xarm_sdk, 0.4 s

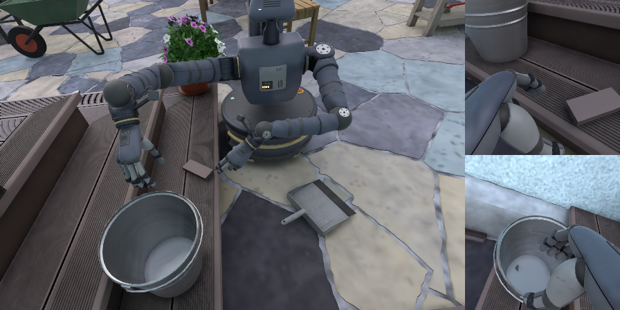R 693 -425 555, 6 31 -95, 99 -17 0, 68, tips 15 5 125, 21 88 126, 4 88 125, -12 88 121, -27 90 109. L 441 -252 286, -31 -49 -81, -79 61 -7, 85, tips 15 3 124, 24 -96 125, 6 -96 125, -10 -40 66, -21 -39 59. Camera 1134 -191 1044, -69 -3 -72, 5 99 -9
right.set_servo_cartesian([692.9, -425.4, 555.1, 179.8, -18.1, 80.2])
right.set_gripper_position(605)
right.move_thumb(15.0, 4.9, 124.6)
right.move_index(20.9, 88.2, 125.7)
right.move_middle(4.2, 88.4, 125.1)
right.move_ring(-12.2, 88.2, 121.2)
right.move_little(-27.4, 90.1, 108.9)
left.set_servo_cartesian([440.6, -252.2, 285.8, -175.3, -35.5, -130.2])
left.set_gripper_position(748)
left.move_thumb(15.0, 3.2, 124.0)
left.move_index(23.6, -96.2, 125.5)
left.move_middle(6.4, -96.3, 125.3)
left.move_ring(-9.6, -40.4, 65.6)
left.move_little(-21.5, -38.7, 59.3)

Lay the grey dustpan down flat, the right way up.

right.set_servo_cartesian([692.8, -425.6, 555.1, 179.8, -18.1, 80.2])
right.set_gripper_position(603)
right.move_thumb(15.2, 4.6, 124.5)
right.move_index(20.9, 88.0, 125.7)
right.move_middle(4.2, 87.9, 125.1)
right.move_ring(-12.2, 88.4, 121.2)
right.move_little(-27.4, 90.3, 108.9)
left.set_servo_cartesian([451.6, -222.2, 300.7, -175.5, -35.5, -130.3])
left.set_gripper_position(751)
left.move_thumb(15.0, 3.9, 124.2)
left.move_index(23.5, -96.3, 125.5)
left.move_middle(6.4, -96.5, 125.3)
left.move_little(-21.3, -38.8, 59.4)
